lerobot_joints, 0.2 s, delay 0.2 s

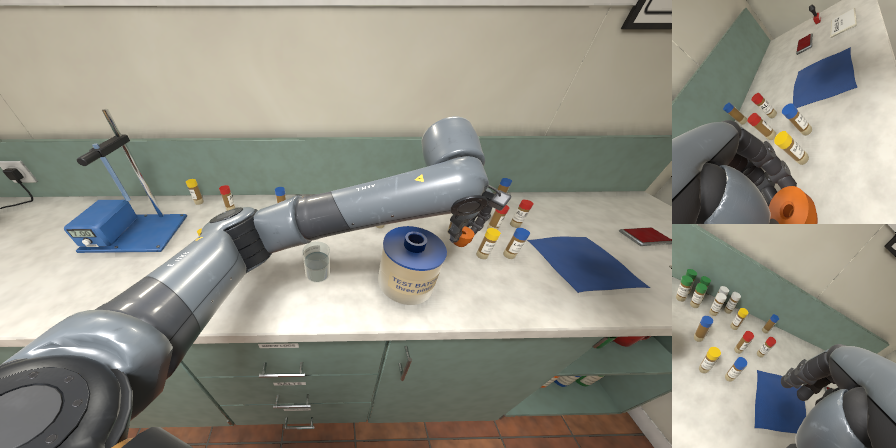R joints 4 126 22 115 111 -64 38, 520 -313 376, 0 0 -100, 100 0 0, 96, tips 17 -13 122, 29 106 123, 6 107 125, -18 107 121. L joints 68 31 -50 101 53 -81 40, 599 -68 203, 1 0 -100, -83 56 -1, 31, tips 16 -22 123, 26 -71 125, 6 -69 124, -14 -43 57. Torso joints 657. Head 21 39. Camera 130 31 544, 73 28 -62, 36 -93 0
{"right_j1.pos": 4.0, "right_j2.pos": 125.8, "right_j3.pos": 21.6, "right_j4.pos": 114.8, "right_j5.pos": 111.5, "right_j6.pos": -64.3, "right_j7.pos": 37.8, "right_grip.pos": 100, "right_thumb_x.pos": 16.8, "right_thumb_y.pos": -12.7, "right_thumb_z.pos": 121.9, "right_index_x.pos": 29.1, "right_index_y.pos": 106.0, "right_index_z.pos": 123.5, "right_middle_x.pos": 5.6, "right_middle_y.pos": 107.0, "right_middle_z.pos": 124.6, "right_ring_x.pos": -18.0, "right_ring_y.pos": 106.8, "right_ring_z.pos": 121.1, "left_j1.pos": 68.5, "left_j2.pos": 31.0, "left_j3.pos": -49.6, "left_j4.pos": 101.1, "left_j5.pos": 52.9, "left_j6.pos": -81.3, "left_j7.pos": 39.6, "left_grip.pos": 32, "left_thumb_x.pos": 16.5, "left_thumb_y.pos": -22.1, "left_thumb_z.pos": 123.3, "left_index_x.pos": 25.7, "left_index_y.pos": -70.9, "left_index_z.pos": 124.7, "left_middle_x.pos": 5.6, "left_middle_y.pos": -68.5, "left_middle_z.pos": 124.0, "left_ring_x.pos": -13.6, "left_ring_y.pos": -43.0, "left_ring_z.pos": 56.6, "t1.pos": 656.9, "pan.pos": 21.1, "tilt.pos": 38.7}

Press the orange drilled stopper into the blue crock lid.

{"right_j1.pos": 4.0, "right_j2.pos": 125.7, "right_j3.pos": 21.5, "right_j4.pos": 114.8, "right_j5.pos": 111.4, "right_j6.pos": -64.3, "right_j7.pos": 37.8, "right_grip.pos": 100, "right_thumb_x.pos": 16.8, "right_thumb_y.pos": -12.7, "right_thumb_z.pos": 121.9, "right_index_x.pos": 29.1, "right_index_y.pos": 105.9, "right_index_z.pos": 123.5, "right_middle_x.pos": 5.6, "right_middle_y.pos": 107.0, "right_middle_z.pos": 124.6, "right_ring_x.pos": -18.0, "right_ring_y.pos": 106.8, "right_ring_z.pos": 121.1, "left_j1.pos": 63.1, "left_j2.pos": 41.2, "left_j3.pos": -43.6, "left_j4.pos": 108.8, "left_j5.pos": 56.6, "left_j6.pos": -83.5, "left_j7.pos": 37.4, "left_grip.pos": 17, "left_thumb_x.pos": 18.8, "left_thumb_y.pos": -42.8, "left_thumb_z.pos": 118.2, "left_index_x.pos": 24.7, "left_index_y.pos": -58.0, "left_index_z.pos": 121.6, "left_middle_x.pos": 5.6, "left_middle_y.pos": -60.6, "left_middle_z.pos": 121.1, "left_ring_x.pos": -13.4, "left_ring_y.pos": -42.5, "left_ring_z.pos": 56.2, "t1.pos": 656.9, "pan.pos": 21.1, "tilt.pos": 38.7}
